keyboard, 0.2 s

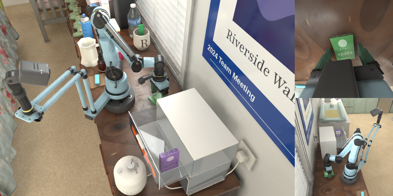R 36 909 887, 0 100 -1, 49 -1 -87, 84. Camera 937, -2 72 69, 100 2 0

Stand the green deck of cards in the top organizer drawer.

> f5
